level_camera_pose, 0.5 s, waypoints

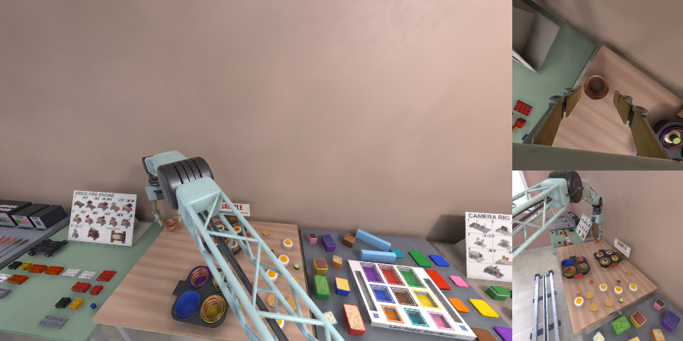R -483 670 750, 1 100 -1, 95 -1 32, 83. Base. Camera 1597, 0 44 90, 100 0 0
R379668437501600499595499532083 B500500500

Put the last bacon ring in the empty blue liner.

R378668439500600500595500530083
